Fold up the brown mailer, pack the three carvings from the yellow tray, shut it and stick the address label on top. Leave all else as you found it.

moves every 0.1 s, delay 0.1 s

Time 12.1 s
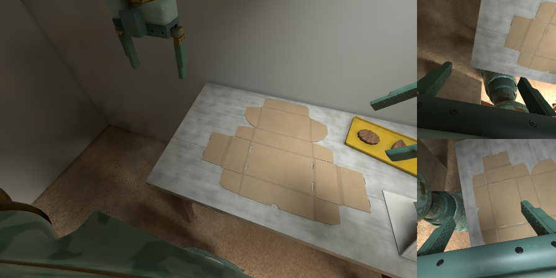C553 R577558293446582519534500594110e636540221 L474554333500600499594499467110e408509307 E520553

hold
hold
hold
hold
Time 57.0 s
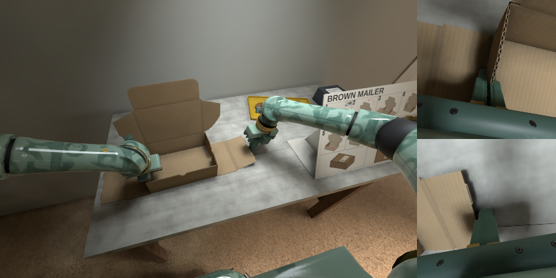C549 R544640351482598500594518529000e602565302 L447638326489592538596499528002e400548274 E486549

R498500500500500501500
hold
R500500500
R499498500
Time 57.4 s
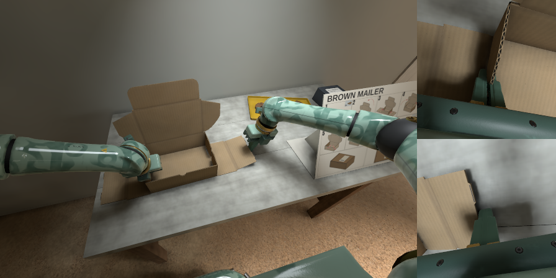C549 R543640351480598500594519529000e602565301 L447638326489592538596499528002e400548274 E486549

R497491499500500504500
R495484499500500508500 L499511499
R493481498500499508500
R490480498500499508500
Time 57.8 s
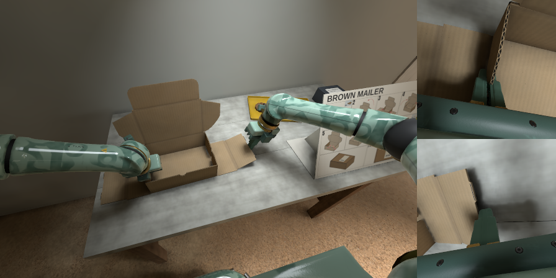C549 R542635350473596500592526529000e605564300 L447638326489592538596499528002e400549274 E486549

R487478497500499509500
R485475496501499509500
R481472495502499509500
R476469494502499508510
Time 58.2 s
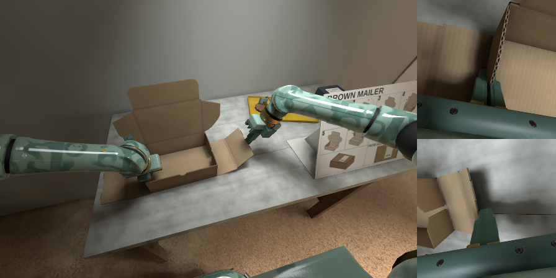C549 R537625349461592501588537530000e608562298 L447638326489592538596499528002e400549274 E486549

R473469493503499505507
R470473492504500502519
R466479491503500501500
R464485491502500501540e485495513
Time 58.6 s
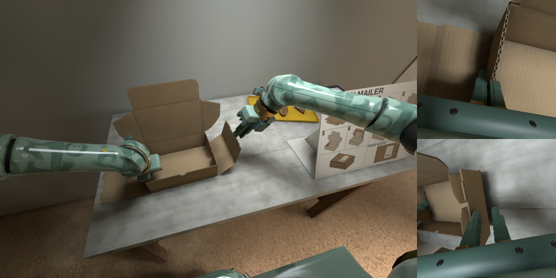C549 R525612345455589506585541533025e608559299 L447638326489592538596499528002e400549274 E486549

R465494491501500500538
R467504491501500500537
R469515492
R471523493502499500494
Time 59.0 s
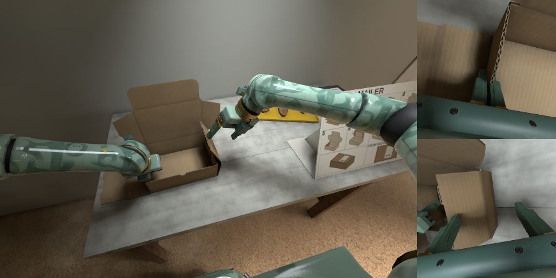C549 R510611341455589507585540534092e601558305 L447638326489592538596500528002e400549274 E486549

R473529493504500498500
R476530494506501496481
R484528496507502493500
R494526499508504490479
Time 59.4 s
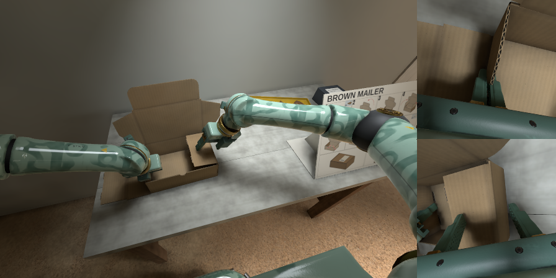C549 R499623338459590513587535535073e591565308 L447638326489592538596499528002e400549274 E486549

R502525503508505486500
R507523506508506484479
R509519509508506484500
R508515510507505486490
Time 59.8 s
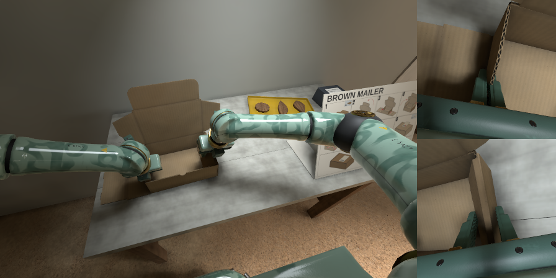C549 R500632339479594527594512531031e583568310 L447638326489592538596499528002e400549275 E486549

R507507509505503491477
R508505508
hold
hold
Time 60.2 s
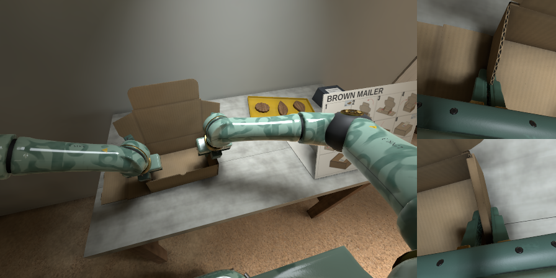C549 R502634341488594533596502529010e578568311 L447638326489592538596500528002e400549275 E486549

hold
hold
R501509505503502500500
R500512506506502501500
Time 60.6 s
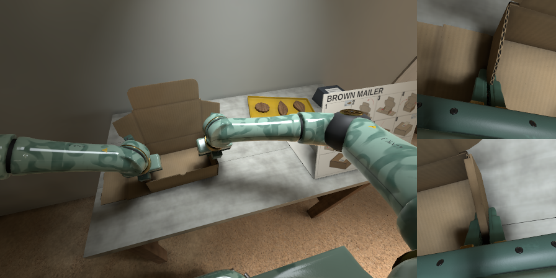C549 R502634341489594534596500529010e578568311 L447638326489592538596500528002e400549275 E486549

R501515506507501501500
R501516504505501501500
R502517503502501500500
R502517502
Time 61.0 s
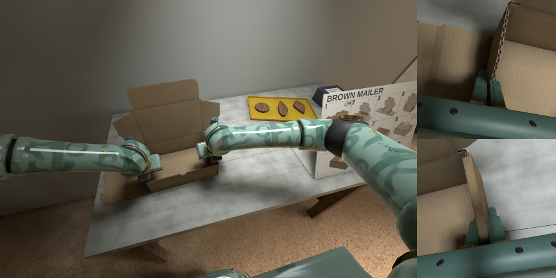C549 R502637343487590542596500529010e579571310 L447638326489592538596500528002e400549275 E486549

R502516502
R502516502500501500495
R502515502501501500495
R502515502501501500495
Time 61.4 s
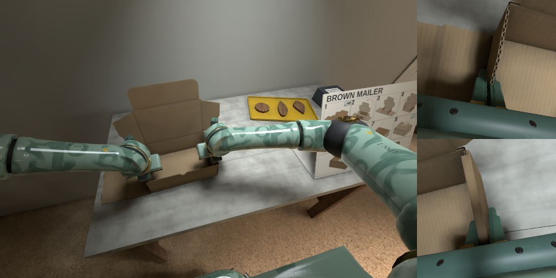C549 R502638343487590542596500529009e579572310 L447638327489592538596500528002e400549275 E486549

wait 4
R502512502 L500508499
R502510502 L500505499501500501531
hold
hold
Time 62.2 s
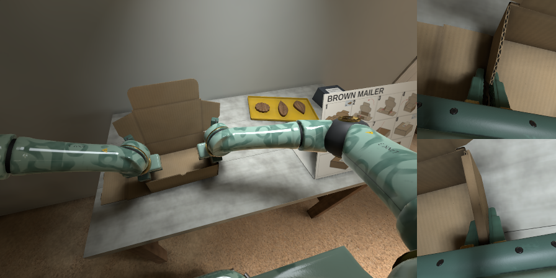C549 R502637342487590542596500529009e579572309 L447638326489592538596500529026e400549275 E486549

L501505499500501500500
L501502499
L501490495
L502474492500500500500
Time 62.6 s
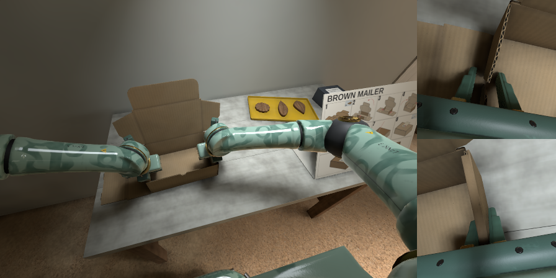C549 R502637342487590542596500529009e579572309 L447638325489592538596500528033e400548274 E486549

L502459493495500499500
L500453494490500497500e495461496
L491453497487499496500e490462490
R502509502 L480461499486500497496
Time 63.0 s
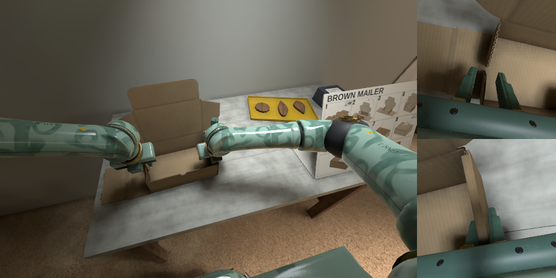C549 R502637342487590542596500529009e579572309 L447619322492595530596499528033e396536272 E486549

R502506502 L463482503490500498500
R502503503 L450505506493500498483
R505502509 L446523503492500498500
R509502515 L450532499489500497488
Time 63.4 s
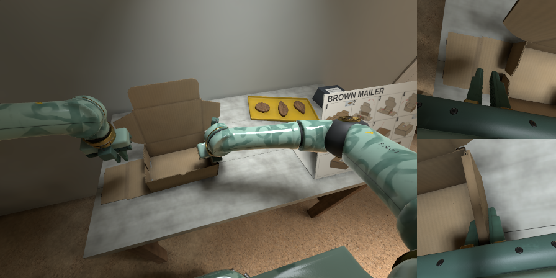C549 R502637343487590542596500529009e579572309 L430615322496599516596500528012e389532264 E486549

R511502517 L457538496489499497500
R511502517 L464541496491500498500
R510502517 L477538496495500499500
R510502517 L490531498
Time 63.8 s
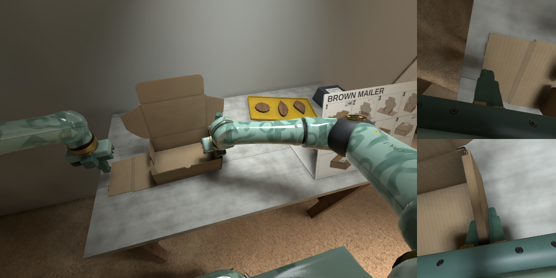C549 R506638350487590542596500528009e581571309 L412631321500600502596500528000e385543261 E486549

R507504511 L497520499
R504506504 L500511500
R502507501 L500507500
R502509501e498501500 L501507500
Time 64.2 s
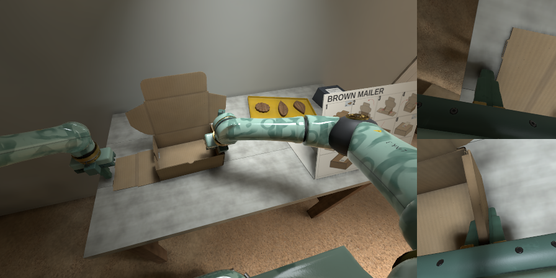C549 R508638353487590542596500528009e582570309 L411639321500600502596500528000e386549262 E486549

hold
L501504501
hold
hold
R502511501 L504503503
